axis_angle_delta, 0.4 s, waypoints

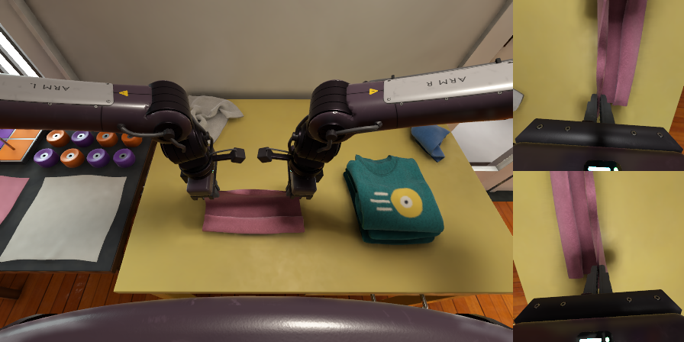R 430 -87 874, 7 11 -99, 100 0 7, 3. L 429 106 872, 7 -11 -99, -100 0 -7, 5. Base. Head 0 56. Camera 127 0 1417, 55 0 -83, 0 -100 0

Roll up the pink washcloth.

right position: -4.1 -0.1 2.9; rotation: 0.02 -1.00 0.00 6.7; gripper: 0.0
left position: -3.9 0.0 2.7; rotation: 0.02 -1.00 0.00 6.7; gripper: 0.4
base: 0.0 0.0 0.0
